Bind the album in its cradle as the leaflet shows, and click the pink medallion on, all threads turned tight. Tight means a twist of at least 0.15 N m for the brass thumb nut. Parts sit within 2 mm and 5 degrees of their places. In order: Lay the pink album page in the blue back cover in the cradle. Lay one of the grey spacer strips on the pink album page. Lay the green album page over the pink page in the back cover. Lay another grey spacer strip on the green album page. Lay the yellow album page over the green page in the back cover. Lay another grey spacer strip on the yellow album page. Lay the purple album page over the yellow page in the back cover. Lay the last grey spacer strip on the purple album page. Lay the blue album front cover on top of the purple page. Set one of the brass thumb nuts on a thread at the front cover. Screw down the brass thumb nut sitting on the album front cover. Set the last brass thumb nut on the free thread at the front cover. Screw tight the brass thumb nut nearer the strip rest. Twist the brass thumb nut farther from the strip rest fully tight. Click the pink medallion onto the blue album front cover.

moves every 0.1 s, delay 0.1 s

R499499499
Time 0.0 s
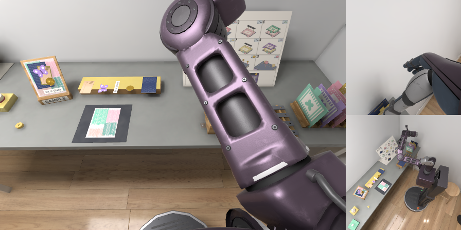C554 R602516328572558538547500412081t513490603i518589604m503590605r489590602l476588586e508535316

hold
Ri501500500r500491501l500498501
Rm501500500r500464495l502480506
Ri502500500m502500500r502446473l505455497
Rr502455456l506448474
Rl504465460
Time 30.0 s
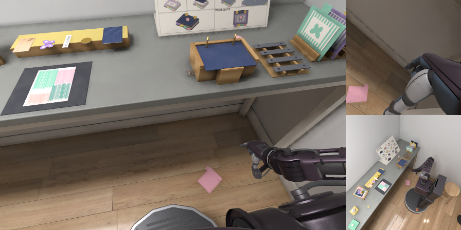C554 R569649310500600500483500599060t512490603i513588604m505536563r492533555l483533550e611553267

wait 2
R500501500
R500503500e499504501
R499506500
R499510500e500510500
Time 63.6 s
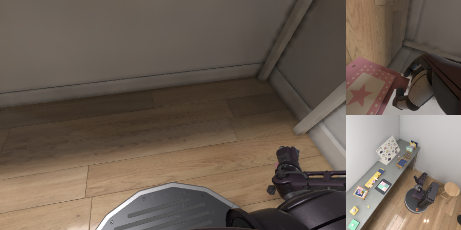C554 R612652309584553514484500599015t513521591i514559591m505537553r491536547l482535543e610570262

R499485500e500486500
R499482500e500482500
R500478500e500479500
R500475500t502510496r500501500e500476500
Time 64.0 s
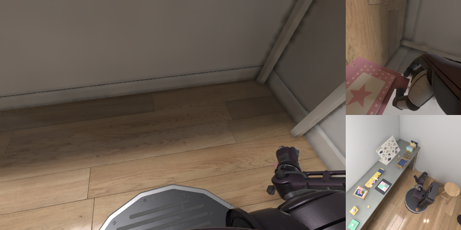C554 R612652309584553514484500599015t513521591i514559591m505537553r491536547l482535543e610571263

R500473500e501474501
R500474500e501475501
R500477500e501477501
R499480500e500480500
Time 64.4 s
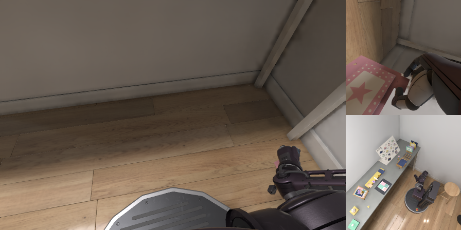C554 R612650309584553514484500599015t515521591i514559591m505537553r491536547l482535543e610569263

R499479500e500479500
R500478500e500478500
R500479500e500479499
R500477500e500477499
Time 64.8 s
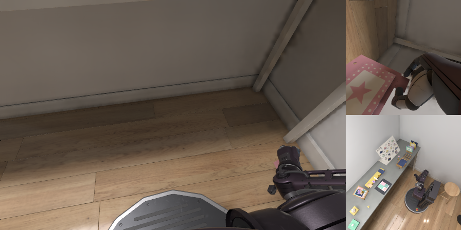C554 R612650309584553514484500599015t515521591i514559591m505537553r491536547l482535543e610569263

R499476500e500477500
R499477500e500478500
R500478500e500478500
R500477500e500477500
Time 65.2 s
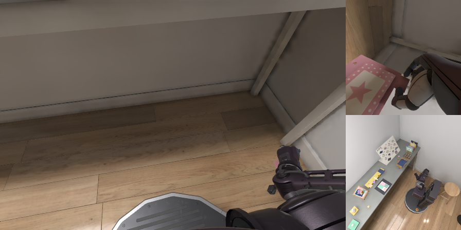C554 R612650309584553514484500599015t515521591i514559591m505537553r491536547l482535543e610569263

R500477500e500477499
R499477500e500477499
R499476500t499510496e500476500
R499475500e500475500
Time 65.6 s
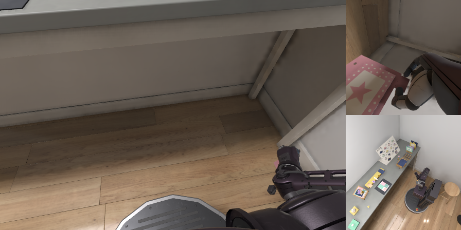C554 R612650309584553514484500599015t515521591i514559591m505537553r491536547l482535543e610570263

R500474500e501475500
R500478500e500478500
R500480500e500480500
R499480501e500480500
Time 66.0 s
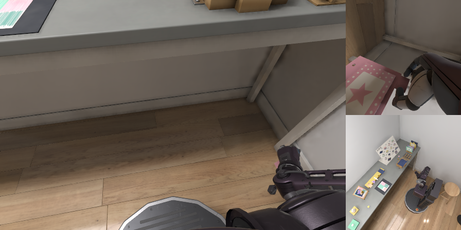C554 R612650309584553514484500599015t514521591i514559591m505537553r491536547l482535543e610569263

R499480500e500480499
R499478500e500478499
R500477500e500477500
R500476500e500476500
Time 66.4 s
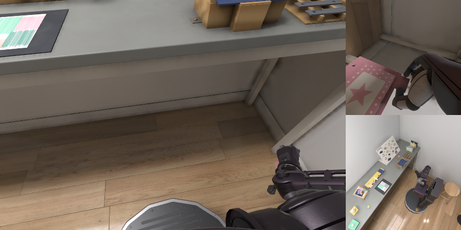C554 R611651309584553514484500599015t514521591i514559591m505537553r491536547l482535543e610570263

R500476500e500477500
R499477500e500477500
R499477500e500477500
R499476500e500476500
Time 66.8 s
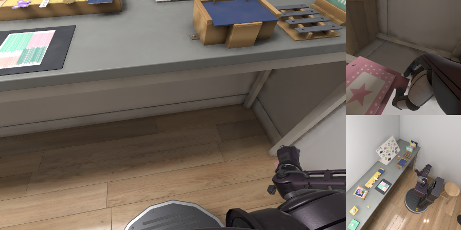C554 R611651309584553514484500599015t514521591i514559591m505537553r491536547l482535543e610570263

R500475500e500476500
R500476500e500476500
R499476500e500476500
R499475500e500476500
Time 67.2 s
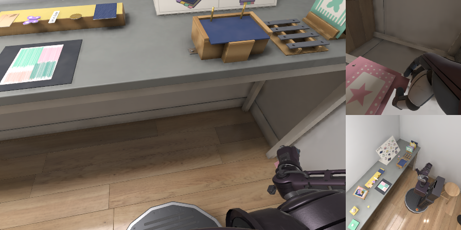C554 R612650309584553514484500599015t514521591i514559591m505537553r491536547l482535543e610570263

R499476500e500477499
R500478500e500478499
R500480500e500480499
R499482500e500482499
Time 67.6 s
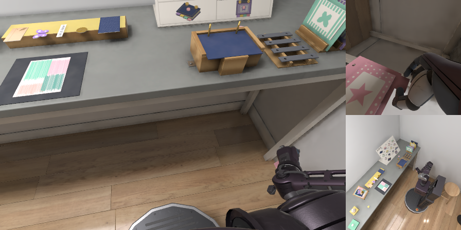C554 R612651309584553514484500599015t514521591i514559591m505537553r491536547l482535543e610570263

R499485500e499485499
R499489500e499490499
R500493500
R499496500
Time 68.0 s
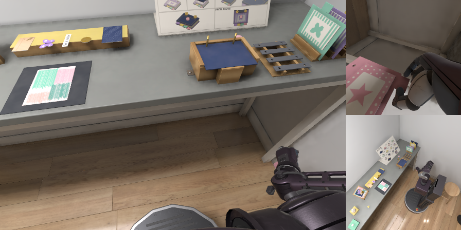C554 R611652309584553514484500599015t514521591i514559591m505537553r491536547l482535543e610571262

hold
hold
hold
hold
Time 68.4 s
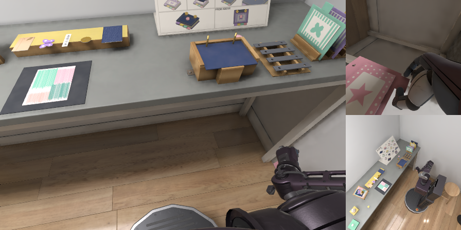C554 R611651309584553514484500599015t514521591i514559591m505537553r491536547l482535543e610570263

R500497500e500496500
R500494500e500493500
R499490500e500490500
R499487500e500487499
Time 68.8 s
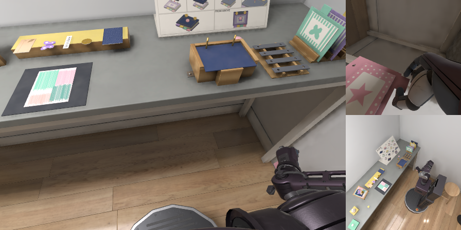C554 R612652309584553514484500599015t514521591i514559591m505537553r491536547l482535543e610570263

R499484500e500484499
R499481500e500481500
R499478500e500478500
R500475500e501475500
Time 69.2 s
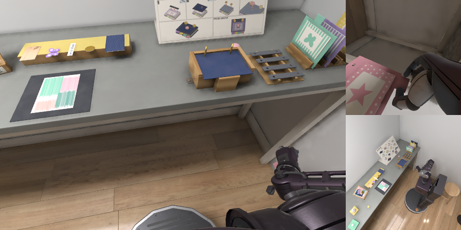C554 R611652309584553514484500599015t514521591i514559591m505537553r491536547l482535543e610571262

R499472500e501472501
R499472500e501472501
R499474500e501474500
R499478500e500478500
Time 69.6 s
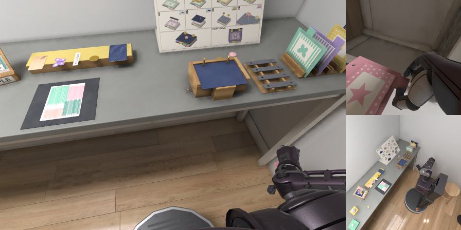C554 R611650309584553514484500599015t514521591i514559591m505537553r491536547l482535543e610570263

R499477500e500477500
R500477500e500477500
R500477500e500477500
R499477500e500477500
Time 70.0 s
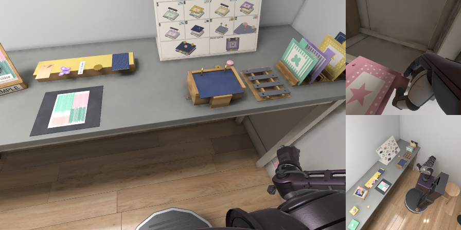C554 R612650309584553514484500599015t514521591i514559591m505537553r491536547l482535543e610570263

R499476500e500476500
R499476500e500476500
R499475500e500476500
R499475500e500476500
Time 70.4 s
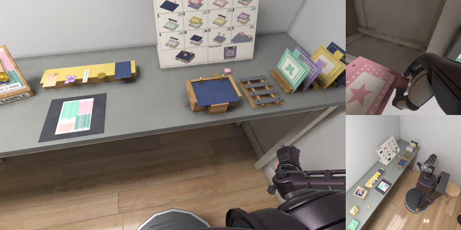C554 R611650309584553514484500599015t514521591i514559591m505537553r491536547l482535543e610570263

R499475500e501475500
R499479500e500479500
R499478500e500478500
R499478500e500478499
